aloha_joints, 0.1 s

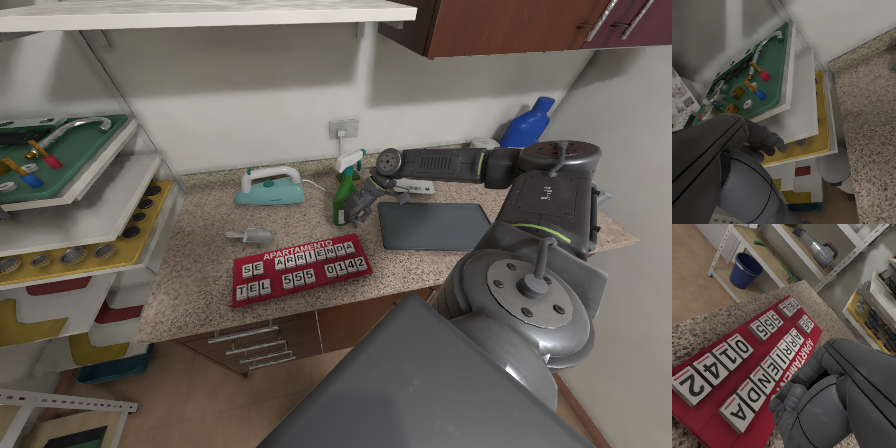R joints 89 88 -108 101 124 -55 -75, 403 -386 1029, 0 0 -100, 33 94 0, 0, tips 18 37 68, 15 41 105, 5 37 62, -8 33 56, -19 33 50. L joints 132 43 -115 105 88 -68 62, 547 164 1296, 0 0 -100, -100 0 0, 81, tips 13 10 103, 18 -89 104, 3 -90 105, -11 -90 102, -24 -88 86. Torso joints 856. Base. Head -41 48. Camera 114 -54 1524, 50 -44 -75, -66 -75 0
[2.308, 0.753, -2.014, 1.834, 1.536, -1.188, 1.074, 1.00, 0.013, 0.010, 0.103, 0.018, -0.089, 0.104, 0.003, -0.090, 0.105, -0.011, -0.090, 0.102, -0.024, -0.088, 0.086, 1.545, 1.543, -1.889, 1.769, 2.161, -0.957, -1.311, 0.00, 0.018, 0.037, 0.068, 0.015, 0.041, 0.105, 0.005, 0.037, 0.062, -0.008, 0.033, 0.056, -0.019, 0.033, 0.050, 0.856, 0.000, 0.000, 0.000, -0.719, 0.839]

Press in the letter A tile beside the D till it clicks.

[2.307, 0.753, -2.014, 1.835, 1.535, -1.187, 1.075, 1.00, 0.013, 0.010, 0.103, 0.018, -0.089, 0.104, 0.003, -0.090, 0.105, -0.011, -0.090, 0.102, -0.024, -0.088, 0.086, 1.581, 1.569, -1.837, 1.795, 2.142, -1.032, -1.252, 0.00, 0.018, 0.037, 0.068, 0.014, 0.040, 0.104, 0.005, 0.037, 0.062, -0.008, 0.033, 0.056, -0.019, 0.033, 0.051, 0.856, 0.000, 0.000, 0.000, -0.717, 0.839]
